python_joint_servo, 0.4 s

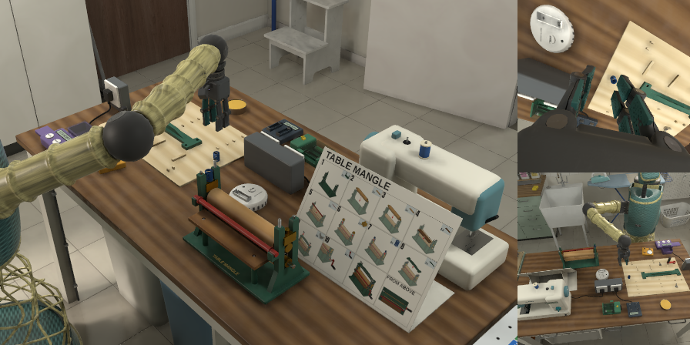R joints 119 24 73 83 -64 -90 25, 809 -30 195, -1 0 -100, -50 87 0, 40. Torso joints 446. Base. Camera 371 -1718 1204, 26 78 -57, 94 -33 -1
arm.servo_j([2.069, 0.417, 1.274, 1.441, -1.109, -1.563, 0.430])
arm.gripper.move(0.040)
torso.move(0.446)
base.move(0.000, 0.000, 0.000)

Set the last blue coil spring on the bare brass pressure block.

arm.servo_j([1.984, 0.305, 1.261, 1.369, -1.147, -1.488, 0.436])
